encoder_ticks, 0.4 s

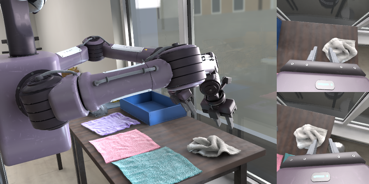R joints 102 25 -108 74 -54 -1 -59, 695 -100 146, 47 17 -87, 34 -94 0, 39. L joints 103 20 -111 72 -60 -7 -37, 696 111 145, 50 0 -87, 0 -100 0, 39. Torso joints 687. Base. Camera 3 -841 544, 41 88 -25, 89 -44 -8
3204,2338,816,2884,1437,2034,1373,39,3225,2277,782,2868,1370,1967,1625,39,687,0,0,2048

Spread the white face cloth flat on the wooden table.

3203,2337,821,2880,1432,2034,1370,39,3226,2277,785,2865,1367,1968,1622,39,676,0,0,2048
